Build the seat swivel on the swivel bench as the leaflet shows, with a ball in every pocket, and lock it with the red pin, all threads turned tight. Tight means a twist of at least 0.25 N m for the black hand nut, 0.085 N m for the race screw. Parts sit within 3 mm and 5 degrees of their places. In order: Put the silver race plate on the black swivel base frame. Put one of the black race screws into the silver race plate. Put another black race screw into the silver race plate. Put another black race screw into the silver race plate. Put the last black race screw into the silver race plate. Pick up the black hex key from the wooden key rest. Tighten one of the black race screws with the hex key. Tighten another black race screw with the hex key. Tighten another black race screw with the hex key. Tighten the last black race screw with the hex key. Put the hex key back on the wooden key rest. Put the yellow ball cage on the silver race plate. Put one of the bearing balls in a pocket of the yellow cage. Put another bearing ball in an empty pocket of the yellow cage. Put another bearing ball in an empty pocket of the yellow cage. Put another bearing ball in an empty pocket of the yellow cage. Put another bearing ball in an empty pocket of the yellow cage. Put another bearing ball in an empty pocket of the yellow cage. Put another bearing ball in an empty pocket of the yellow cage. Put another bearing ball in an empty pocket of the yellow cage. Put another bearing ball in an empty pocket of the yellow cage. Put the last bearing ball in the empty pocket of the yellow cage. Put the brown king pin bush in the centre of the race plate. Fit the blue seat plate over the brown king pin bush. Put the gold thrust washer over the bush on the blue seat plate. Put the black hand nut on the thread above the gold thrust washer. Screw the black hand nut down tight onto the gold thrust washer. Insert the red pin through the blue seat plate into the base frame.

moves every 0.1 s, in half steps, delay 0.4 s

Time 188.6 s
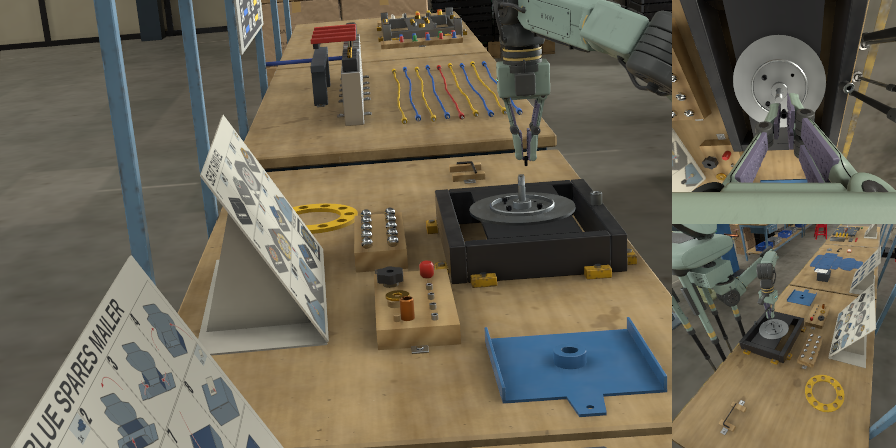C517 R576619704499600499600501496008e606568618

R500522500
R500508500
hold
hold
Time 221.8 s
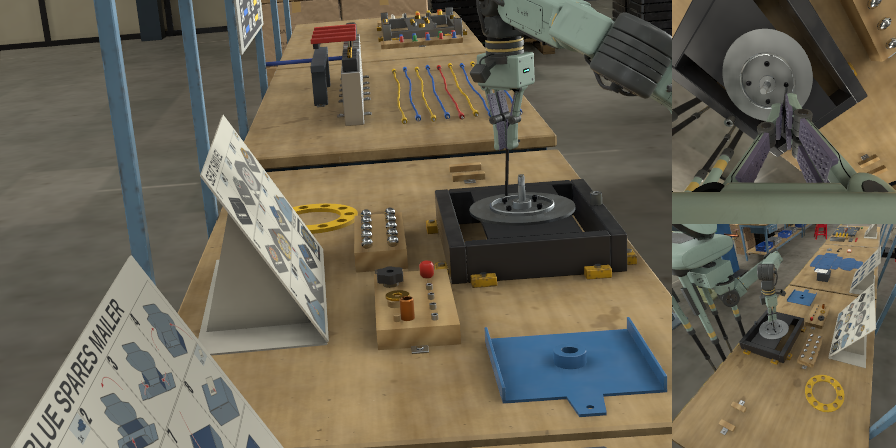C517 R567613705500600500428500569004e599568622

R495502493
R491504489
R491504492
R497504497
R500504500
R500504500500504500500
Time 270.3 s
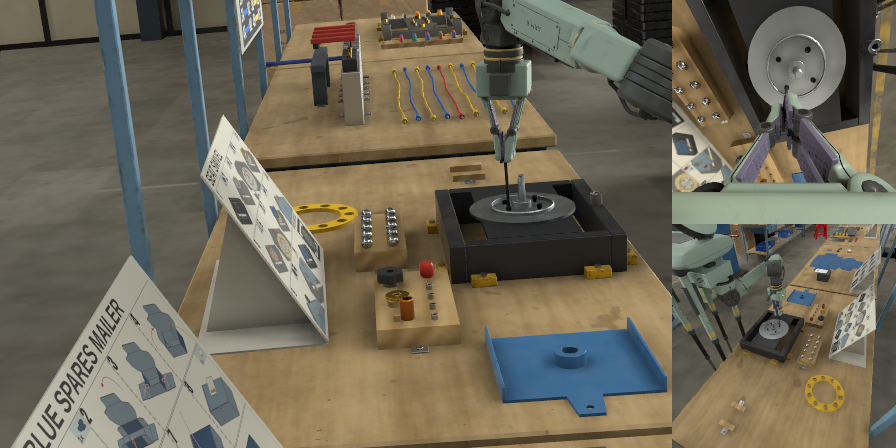C517 R563614690497600500586503450004e607576614

R502504504500614500500e499500501
R504504504500614500500e493510502
R504504504500614500500e490512502
R503502503499604499500e487512502
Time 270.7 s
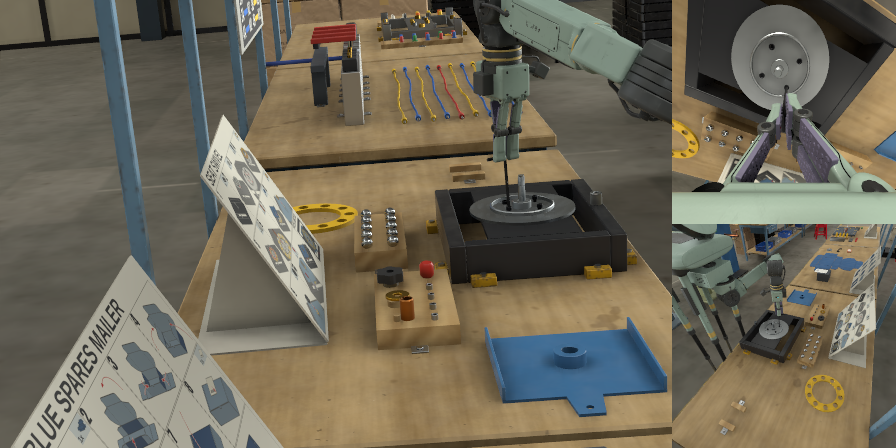C517 R563614691498600502510503401004e606577614

R501498501499562499500
R500492500500506500500
R499492499500448500500
R497496497500404500500
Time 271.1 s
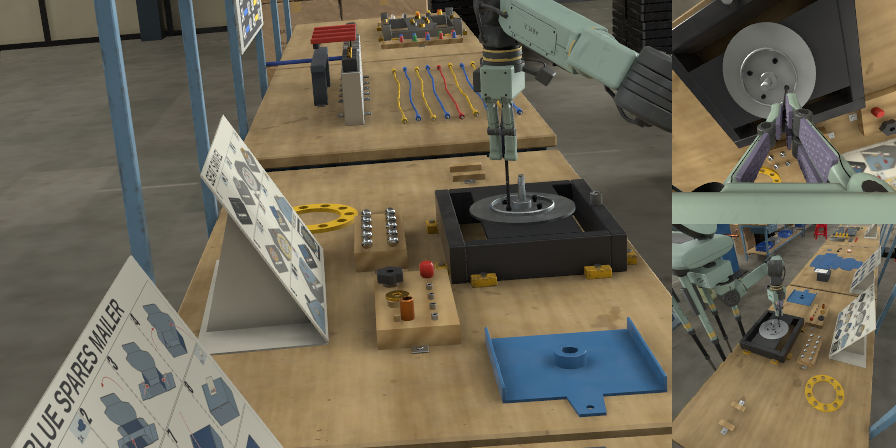C517 R563614692500600503434503425004e604579614

R497500497500386500500
R497498495500384500500
R498498496501384501500e523472502
R498500496501384501500e503504497
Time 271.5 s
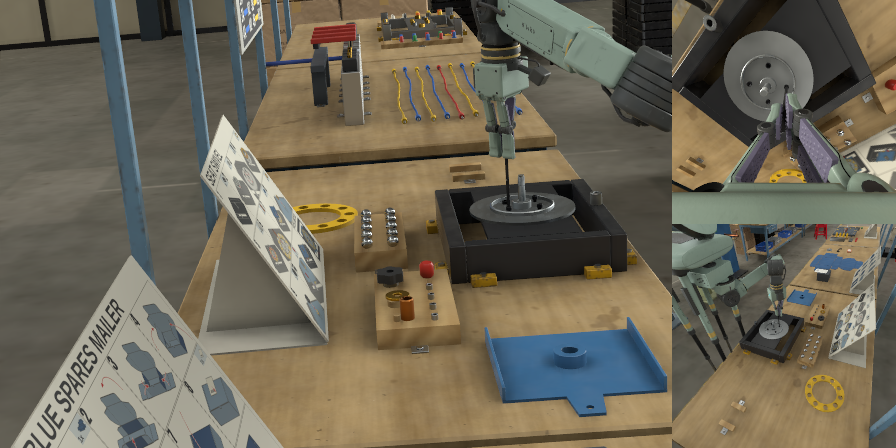C517 R563613692500600503459502409004e607574614

R500502494500382500500e500502500
R501500496500384500500e499500501
R503498497500386500500e500496503
R503500497500386500500e499498501
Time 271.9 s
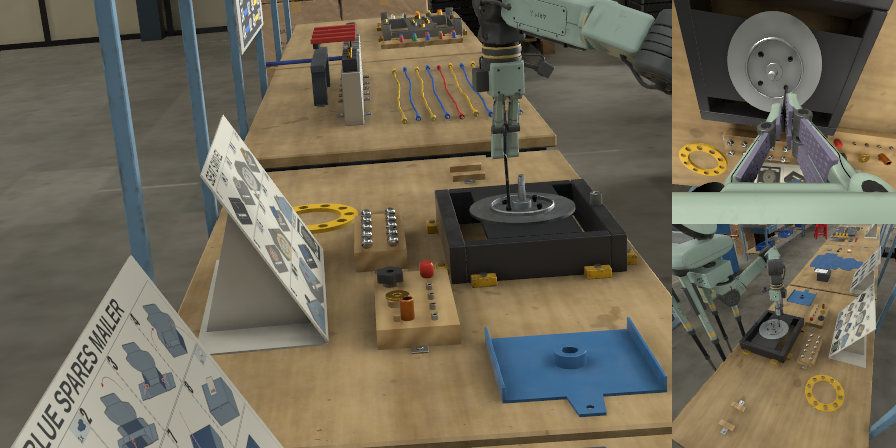C517 R563613691497600502533503406004e612568615

R504500496500384500500e500494503
R505500497500382500500e499496501
R504500498500382500500e499494504
R504500498500382500500e495502503
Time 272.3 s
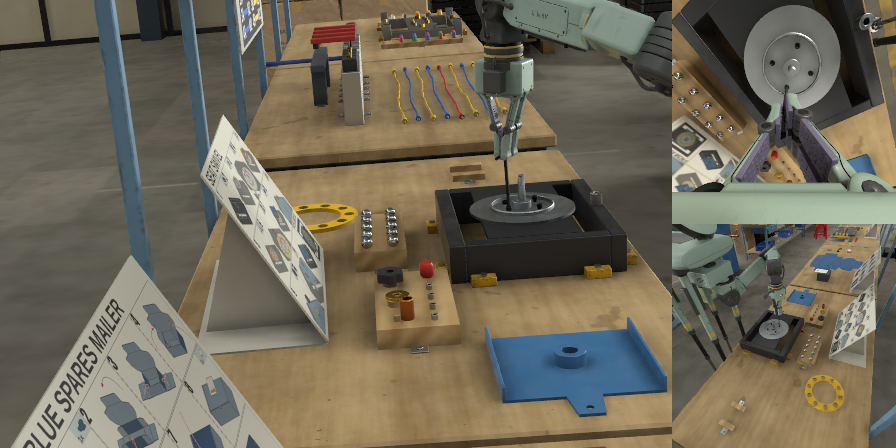C517 R563613690497600499597503475004e612567615

R504500501500382500500e497498503
R506500503500382500500e497496503
R504500504500384500500e499496501
R503500503500380500500e497502500
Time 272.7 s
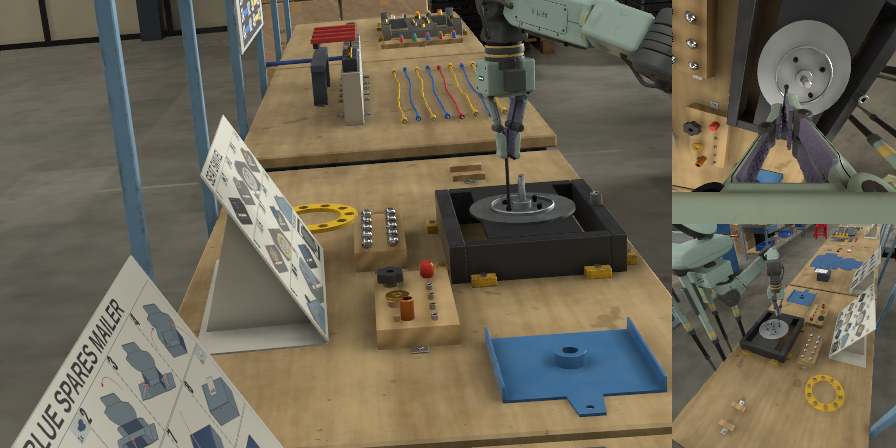C517 R564613689498600497587503549004e612567615

R502500504500382500500e494506500
R502500504500382500500e499500501
R500500506500384500500e500498500
R499500504500384500500e503498500
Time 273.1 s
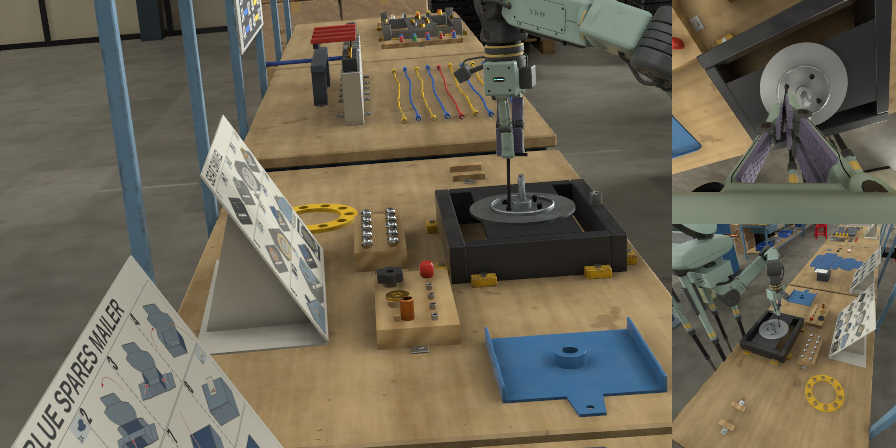C517 R565613690501600497506503600004e611566616

R499500504500384500500e501502499
R497500503500392500500e496510496
R497500503500432500500
R499502501500474500500
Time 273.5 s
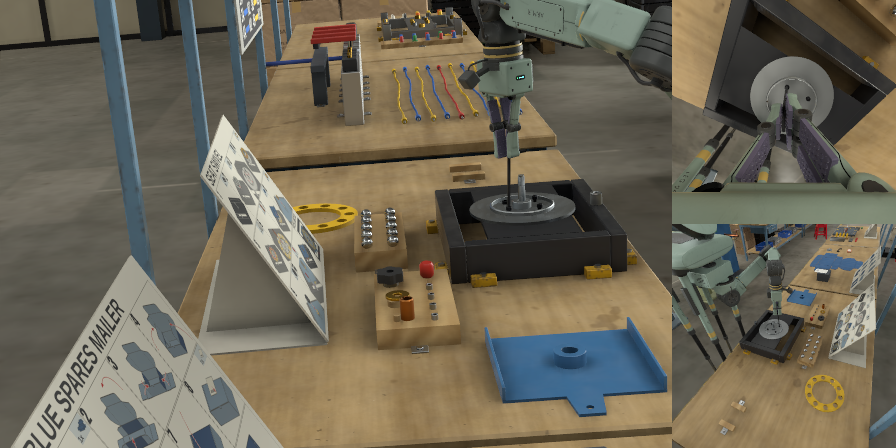C517 R565613691503600499427503568004e611566616

R500502500
R500504500
R500506500
R500508500
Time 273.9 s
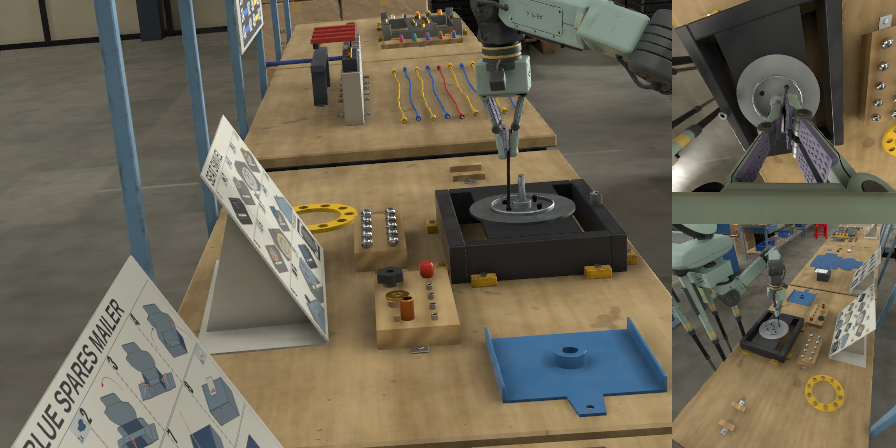C517 R565613692503600501403503523004e611566616

hold
hold
R500502500
R500500500500504500500e496508499
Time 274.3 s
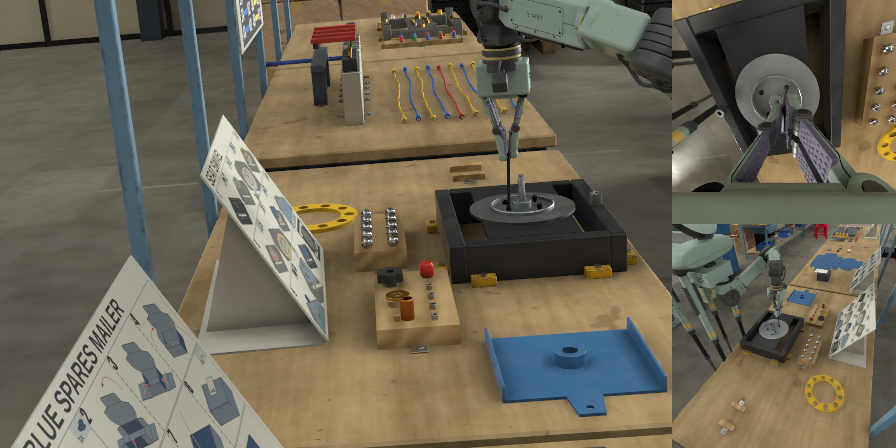C517 R565614692503600501402503522004e611567616

R501500499500522500500e489520498
R501500499500542500500
R501500499500552500500
R501500499500554500500
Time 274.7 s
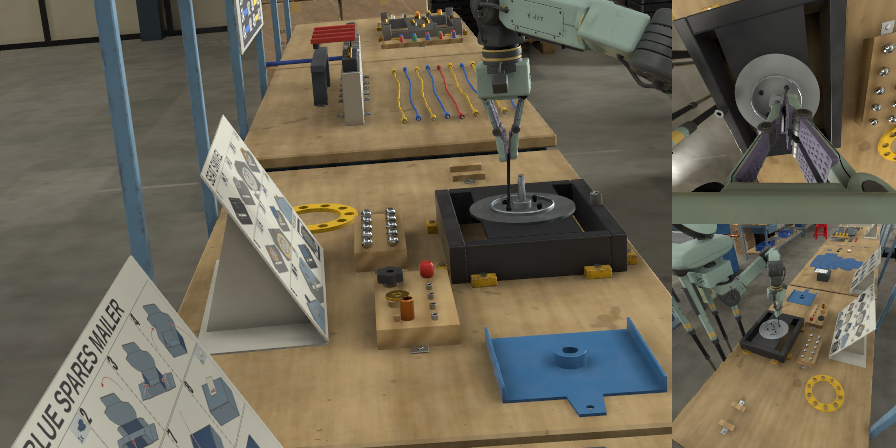C517 R565614692503600501403502525004e611567616

R501500499500554500500
R500500497500554500500
R500502497500552500500e496506499
R500502497500552500500e501496501
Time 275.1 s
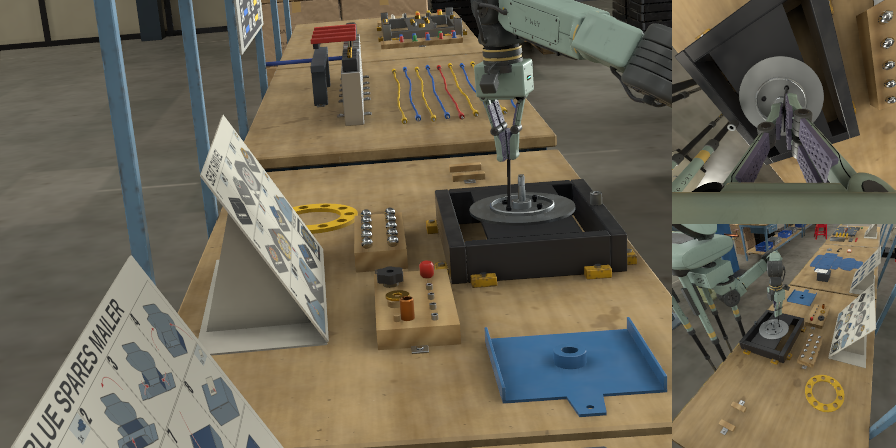C517 R565614691503600500417502555004e607573615

R501502499500552500500e501496501
R500502497500554500500e504492501
R500502497500552500500
R500502497500550500500
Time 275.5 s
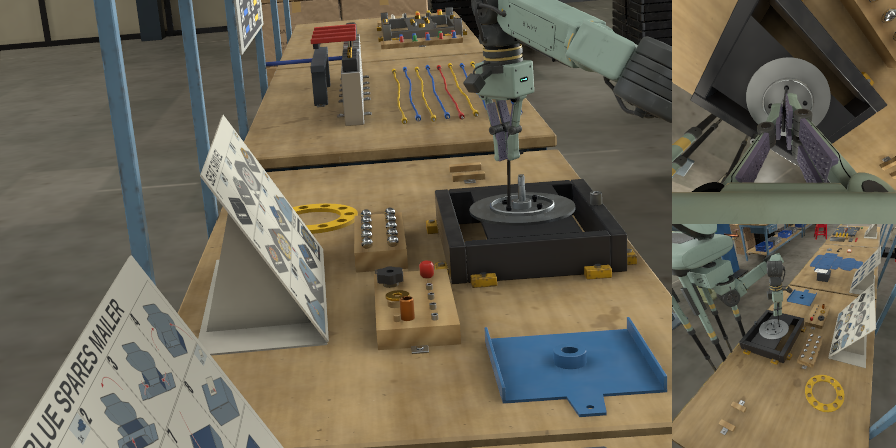C517 R565614691503600499445502583004e606575615

R499502499500532500500
R500504500
hold
hold
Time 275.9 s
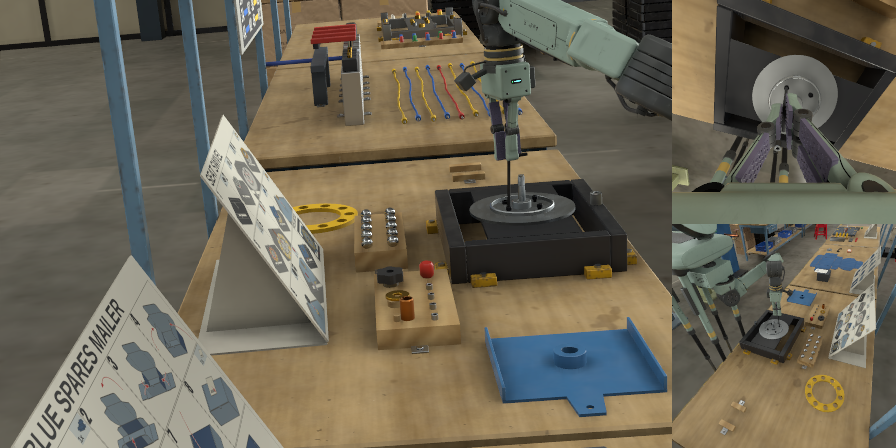C517 R565614690502600498481502598004e605576615

hold
R499502499499544499500e507486501
R497498497500590500500e511480502
R497498497500608500500e503498500
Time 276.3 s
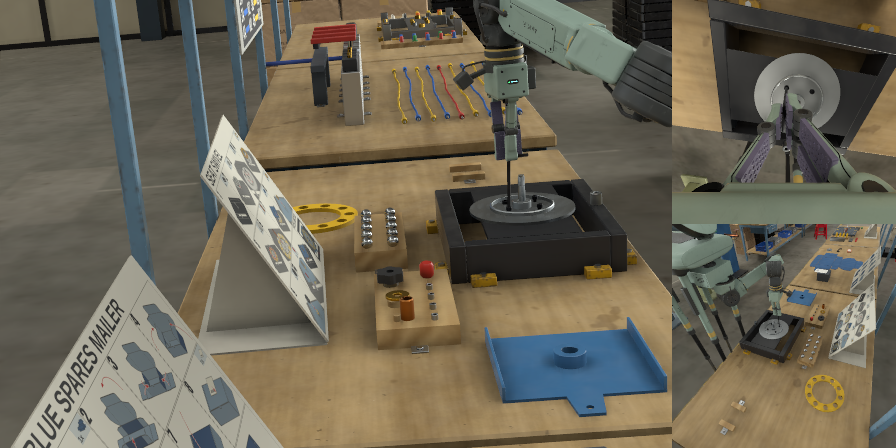C517 R565614690502600498486502599004e605577615

R496498499500608500500e499504499
R496500499500608500500e506494500
R496500499500608500500e510490498
R496500502500610500500e503502497
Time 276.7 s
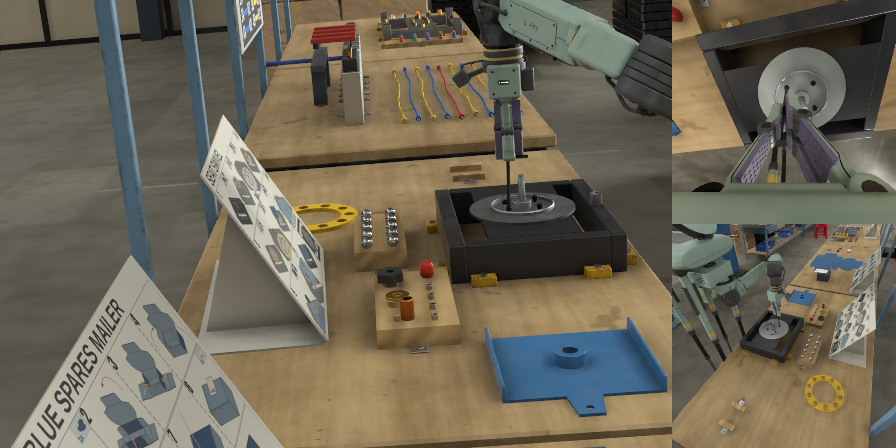C517 R564614690501600497539503592004e606575615

R496500502500610500500e500506497
R496500502500610500500e498512496
R496500502503610500500e500510497
R497500503500610500500e504498498
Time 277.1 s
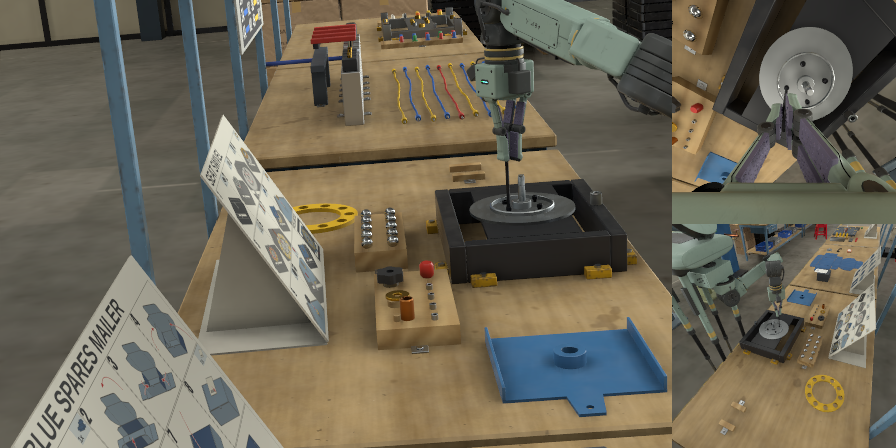C517 R564614690498600497594503535004e607575614

R499500504500610500500e500502500
R499500504500610500500e499506499
R499500504500610500500e503498500
R502500504500610500500e497504500
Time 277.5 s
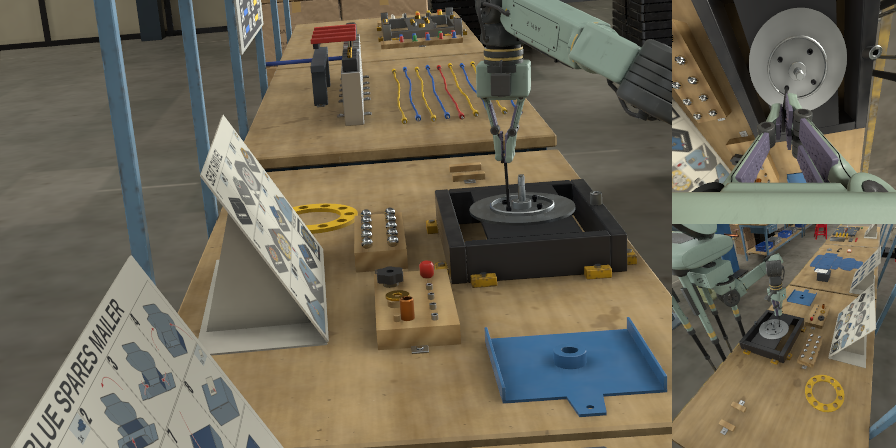C517 R563614690497600500589503455004e607576614

R502500504500610500500e496506499
R503500503500610500500e501496501
R503500503500610500500e493508502
R504500501500610500500e492512500
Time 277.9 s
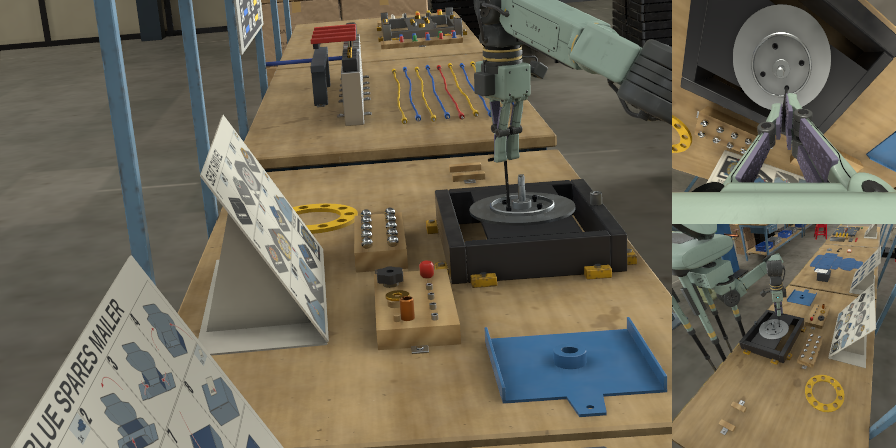C517 R563614691497600502528503404004e606577614

R503498503500600500500e487514502
R501494501500558500500
R500488500500504500500
R499490499500446500500
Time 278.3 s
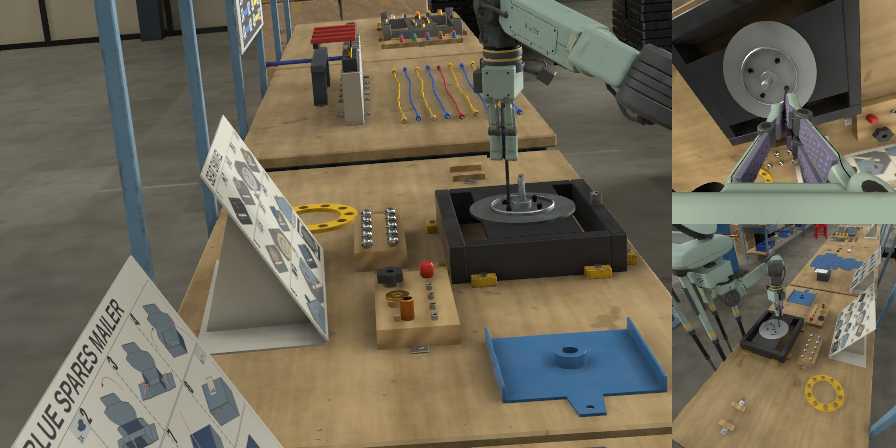C517 R563614692500600503448503415004e605578614

R497496497500404500500
R497500497500386500500
R497500497500384500500
R497500497500386500500e519472503
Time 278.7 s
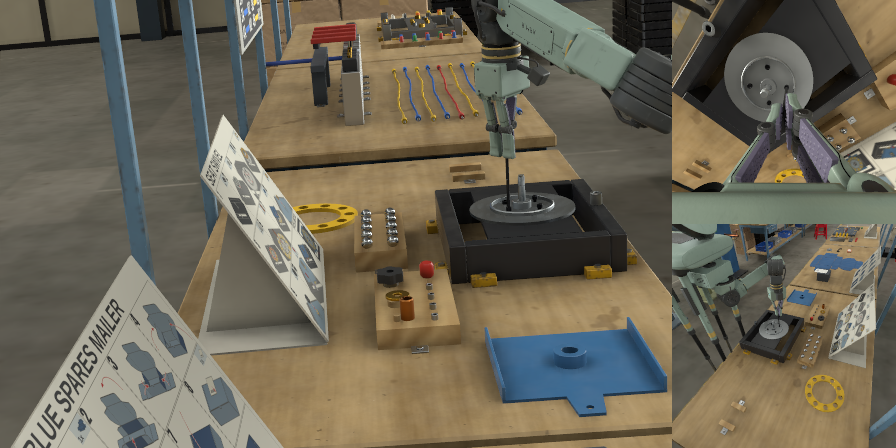C517 R563613692500600503441503419004e606577614

R498500496500386500500e501502499
R500500494500382500500e500504497
R501500496500384500500e500500500
R501500496500384500500e501494501
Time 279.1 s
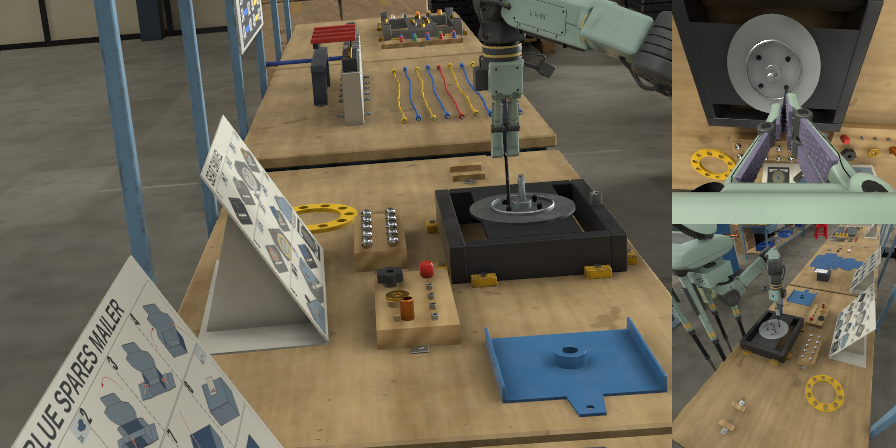C517 R563613691498600502534502406004e612567615

R501500496500386500500e499498501
R503500497500382500500e500494503
R504500498500384500500e499496504
R504500498500384500500e499496504
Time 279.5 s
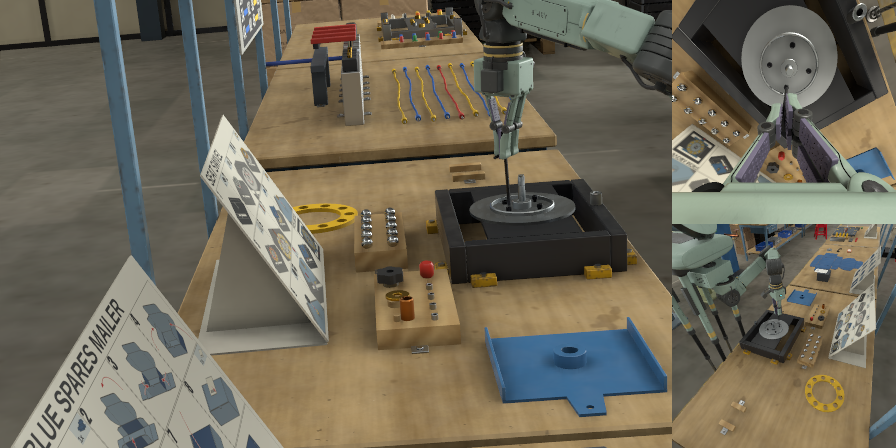C517 R563613690497600499594502466004e612567615

R504500498500382500500e496502502
R504498501500384500500e493504502
R503498503500386500500e497498503
R503500503500384500500e502490504
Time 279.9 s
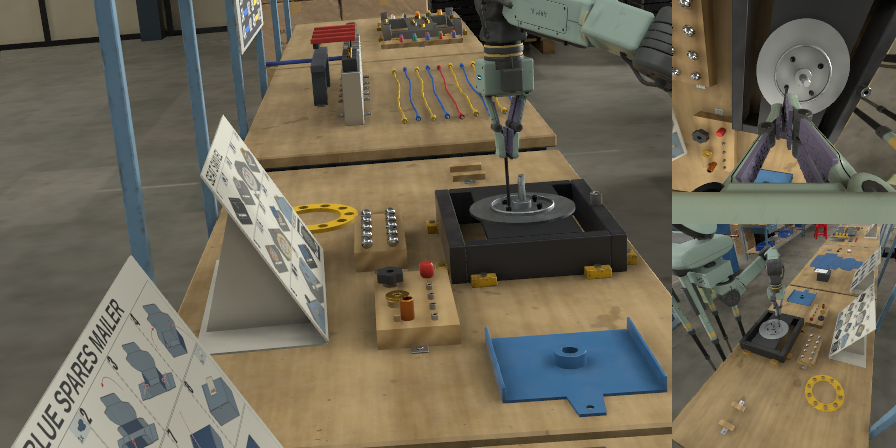C517 R564613690498600498591502541004e612566616

R503500503500382500500e499496501
R504500504500382500500e494506500
R502500504500384500500e500498503
R502500504500382500500e499502501
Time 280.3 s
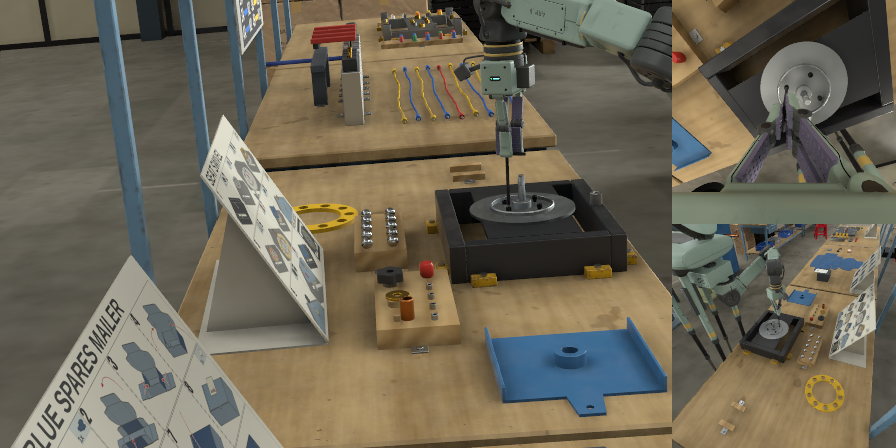C517 R564612690501600497528502596004e612565616

R500500503500382500500e494510497
R499500504500386500500e500502497
R497500503500390500500e501500499
R499500501500432500500
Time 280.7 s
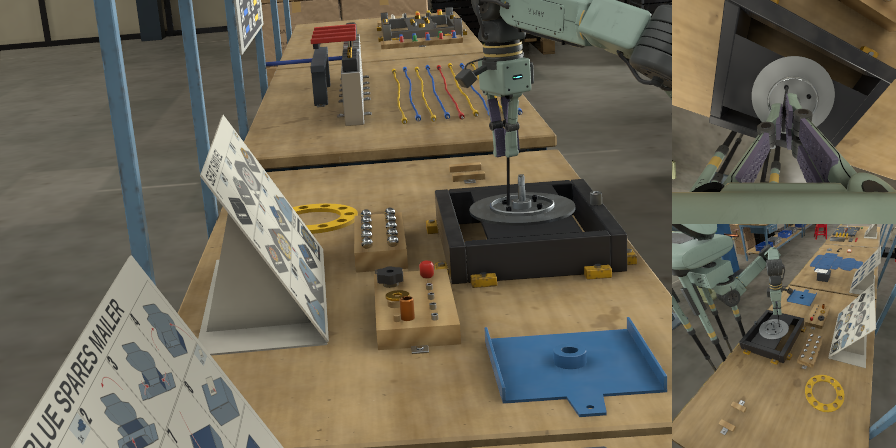C517 R565612691503600499443502582004e611566616

R500502500501476499500
R500502500
R500504500
R500506500
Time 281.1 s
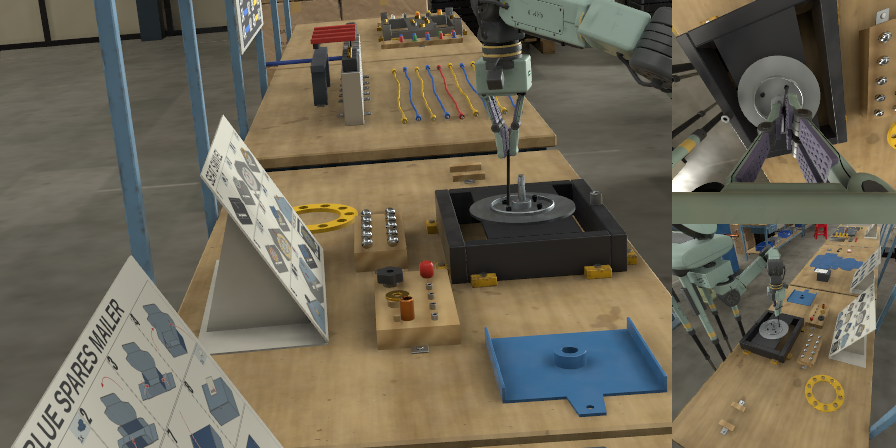C517 R565613691503600501403502524004e611566616

R501508501
hold
hold
hold
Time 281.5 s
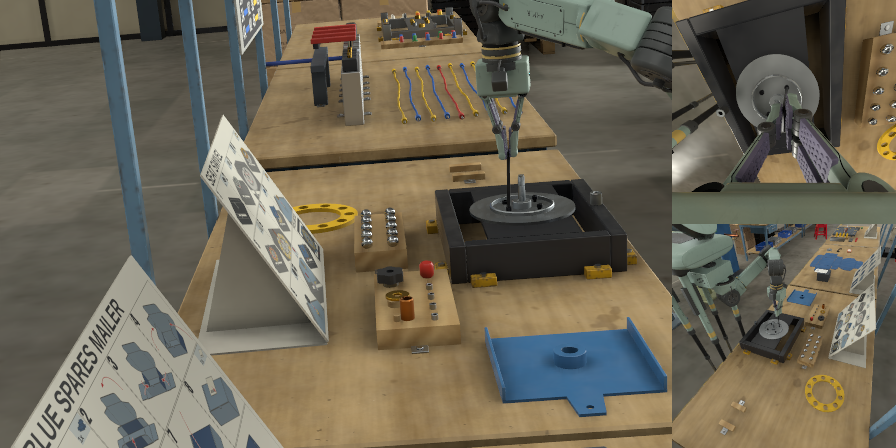C517 R565614691503600501403503522004e612566616

R500500497500550500500e478534494
R501500496500598500500
R501500496500616500500e467548498
R500500497500620500500e486518501
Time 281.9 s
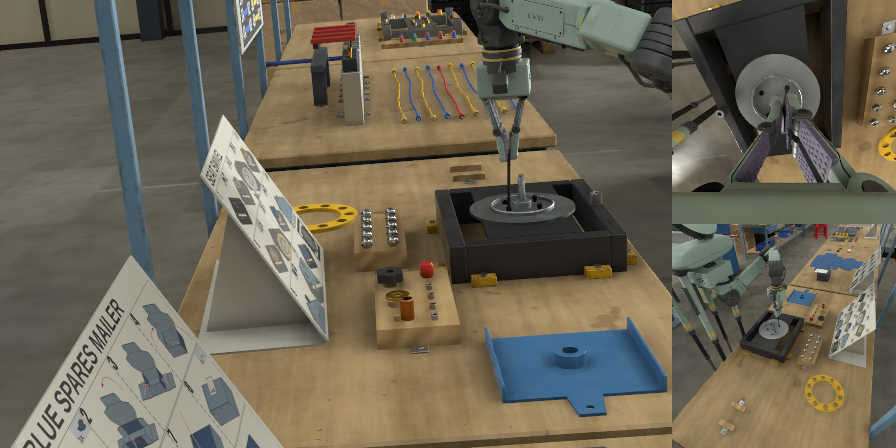C517 R565614691503600501403503522004e612566616

R500500497500616500500e497502500
R498500496500618500500e503496500
R498500496500618500500e501500499
R497500497500618500500e499506499
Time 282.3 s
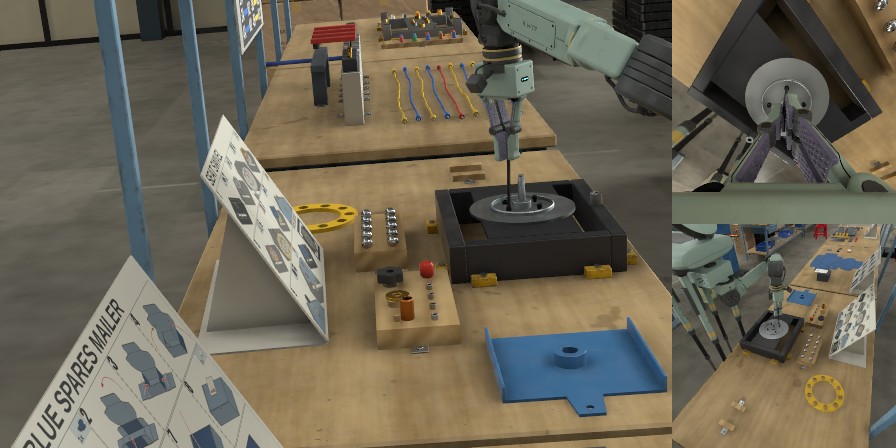C517 R565614691503600499448503585004e606575615

R497500497500616500500e501502499
R496500499500616500500e510490498
R496500499500616500500e507494498
R494500500500618500500e500508497
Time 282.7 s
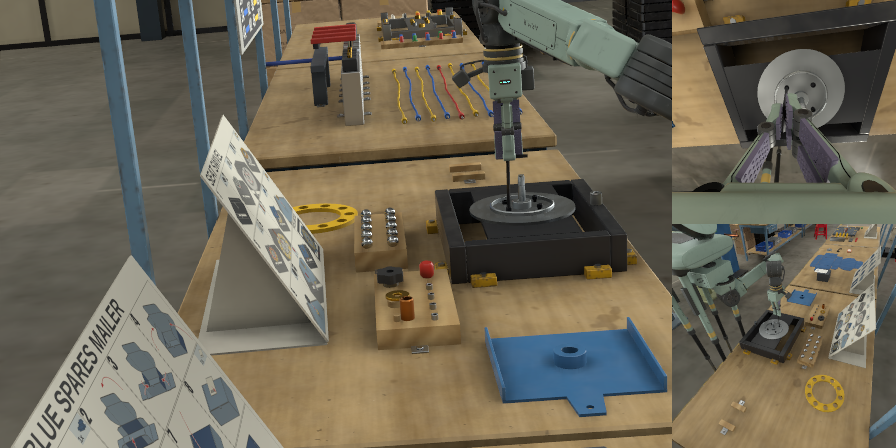C517 R564614690501600497534503594004e606575615

R496500502500618500500e501508496
R496500502500618500500e504500498
R497500503500620500500e500506497
R497500503500618500500e500506497
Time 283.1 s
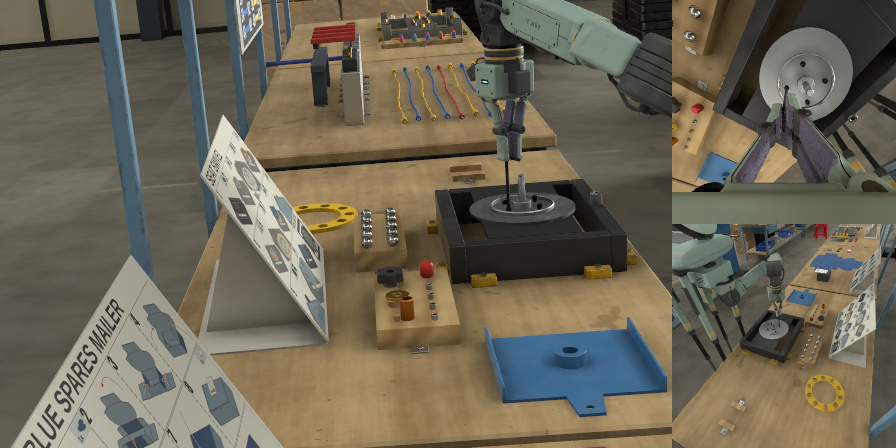C517 R563614690498600498597503524004e607575614

R499500504500620500500e501500499
R499500504500618500500e499506499
R502500504500616500500e497506500
R502500504500616500500e500500500
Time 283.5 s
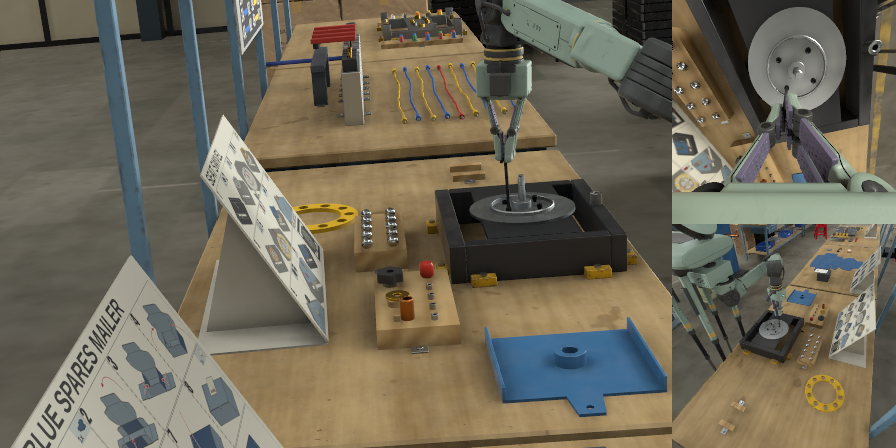C517 R563614690497600500586503449004e607576614

R502500504500616500500e499498501
R503502503500616500500e493508502
R503500503500620500500e480528501
R504500501500608500500e486516504
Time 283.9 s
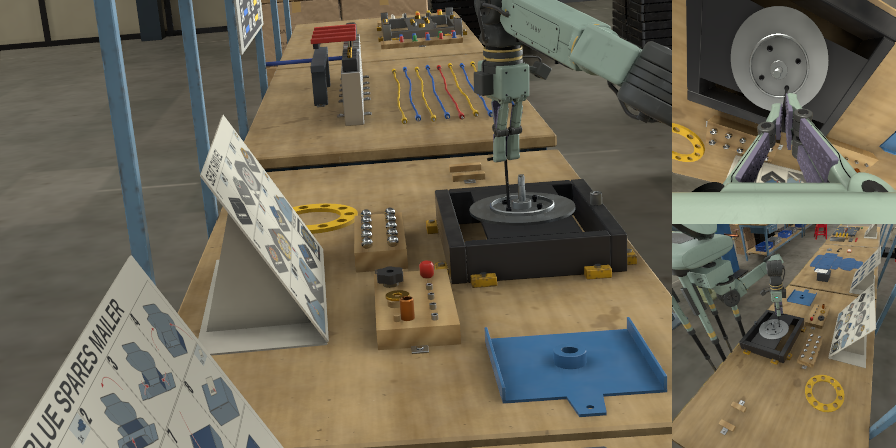C517 R563614691498600503504503400004e607577614

R501496501500562500500
R500490500500506500500
R499490499500448500500e523460502
R497496497500406500500e534448501
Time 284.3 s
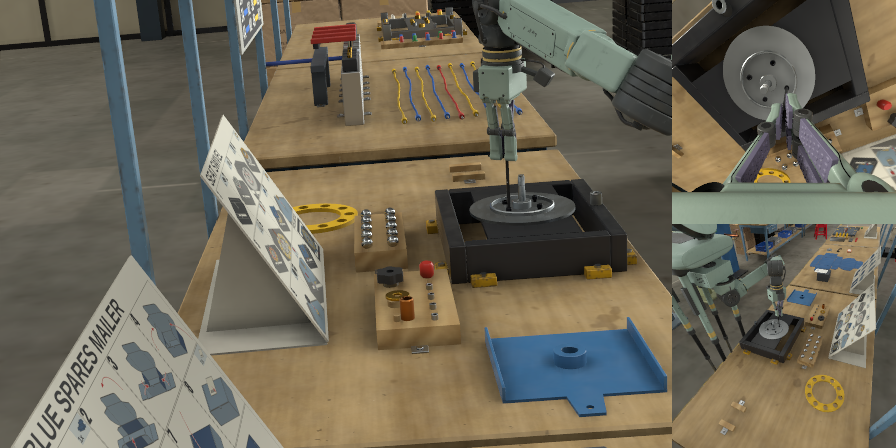C517 R564614692501600503434503425004e604580614

R497500497499386501500
R497500497500384500500e529460504
R498500496500384500500e517478502
R498498496500384500500e506494500
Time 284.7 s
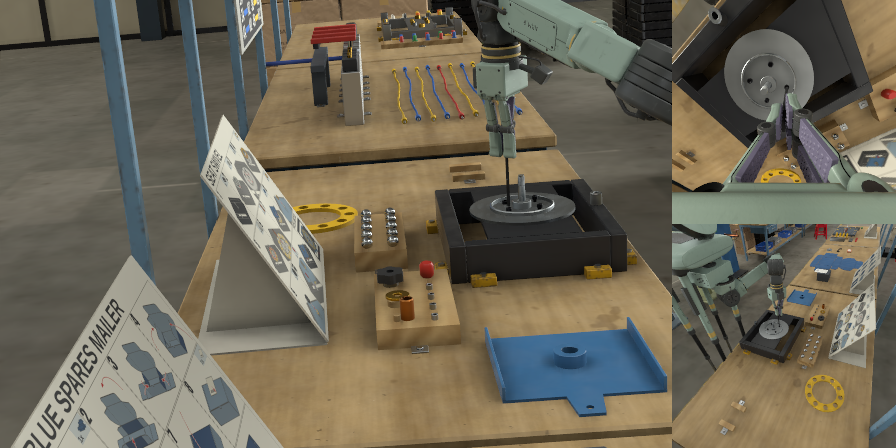C517 R563613691499600503470503405004e608573614

R498498496500386500500e499504499
R500500497500384500500e500498500
R501500496500384500500e501496501
R503500497500384500500e499498501
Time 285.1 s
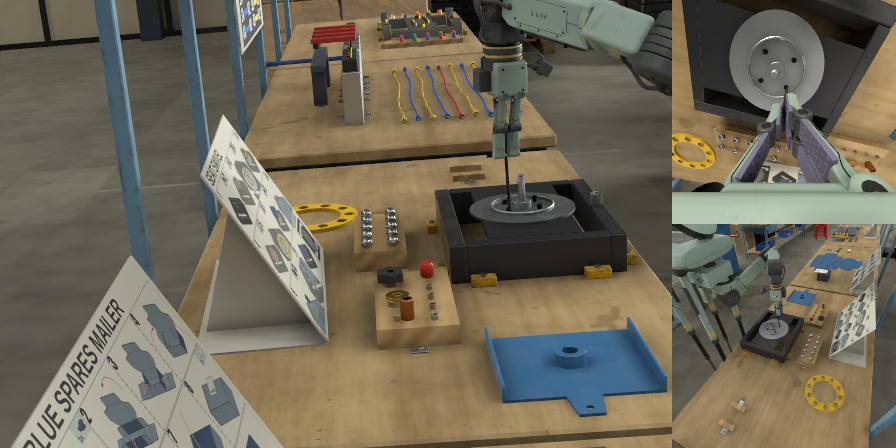C517 R563613691498600501544502410004e612567615

R503500497500382500500e497502500
R504500498500384500500e500494503
R504500498500386500500e500494503
R504500498500384500500e497498503
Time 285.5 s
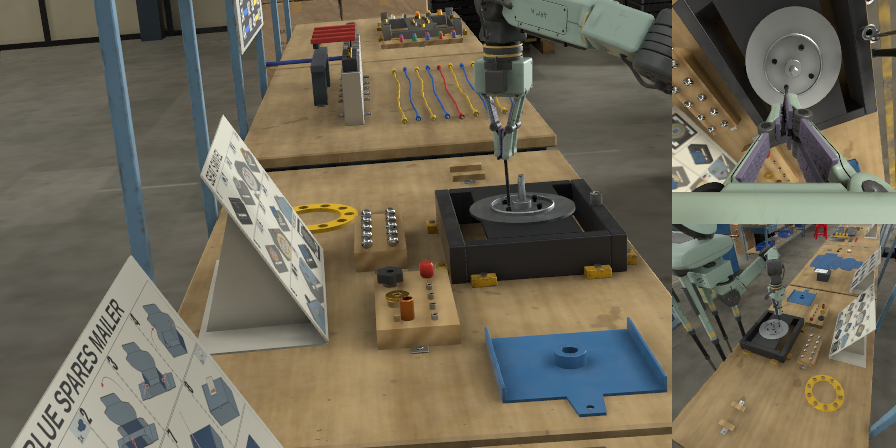C517 R563613690497600499597502476004e612567615

R504500501500384500500e496502502
R504500501500386500500e499494504
R503500503500384500500e499494504
R503500503500382500500e496502502
